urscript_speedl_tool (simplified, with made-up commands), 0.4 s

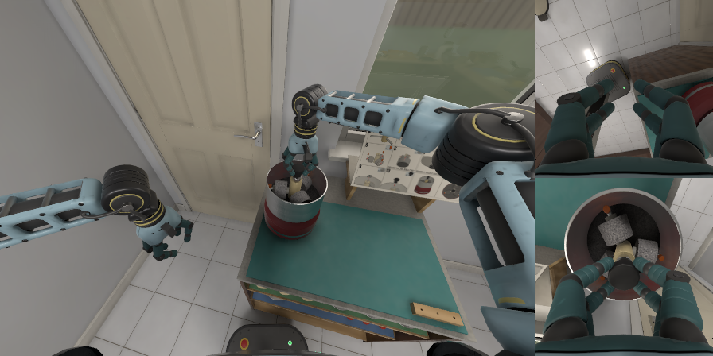R 103 409 427, 0 100 0, -100 0 -1, 24, tips 19 -20 130, 19 20 131, -19 20 130, -19 -20 130. L -244 462 199, 0 100 0, 50 -1 87, 26, tips 18 21 131, 19 -21 131, -19 -21 131, -19 21 131. Base. Camera 1543, 0 73 68, 100 0 0

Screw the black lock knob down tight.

right: speedl(in_tool([0.000, 0.001, 0.000, 0.01, 0.00, -0.96]), a=5)
right: rq_move(182)
right: set_thumb([0.000, -0.011, 0.003])
right: set_index([0.000, 0.019, 0.003])
right: set_middle([0.000, 0.019, 0.003])
right: set_ring([0.000, -0.016, 0.003])
left: speedl(in_tool([0.000, 0.000, 0.000, 0.00, 0.00, 0.00]), a=5)
left: rq_move(196)
left: set_thumb([0.000, 0.000, 0.000])
left: set_index([0.000, 0.000, 0.000])
left: set_middle([0.000, 0.000, 0.000])
left: set_ring([0.000, 0.000, 0.000])
set_base([0.000, 0.000, 0.000])
